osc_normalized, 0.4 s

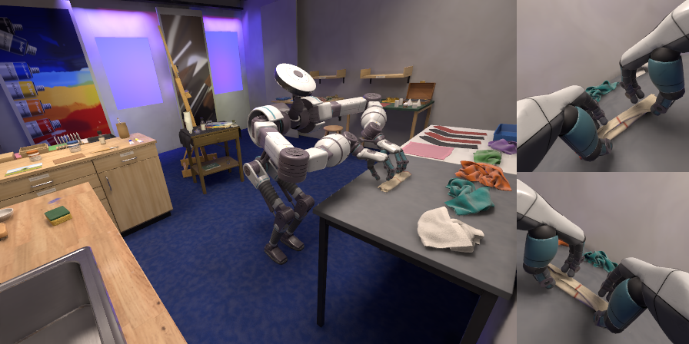R 666 77 850, 33 14 -94, 93 13 34, 31, tips 22 32 153, 30 83 155, 6 84 154. L 669 197 846, 32 -15 -94, -93 14 -34, 31, tips 21 -32 153, 30 -83 155, 6 -83 155. Base. Camera 1107 -1068 1407, -72 57 -41, 65 76 -8

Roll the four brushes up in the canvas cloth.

[0.019, 0.000, 0.101, 0.000, 0.138, 0.001, 0.46, 0.000, 0.000, 0.000, 0.000, 0.000, 0.000, 0.000, 0.000, 0.000, 0.022, 0.006, 0.099, 0.000, 0.129, 0.001, 0.48, 0.000, 0.000, 0.000, 0.000, 0.000, 0.000, 0.000, 0.000, 0.000, 0.000, 0.000, 0.000]
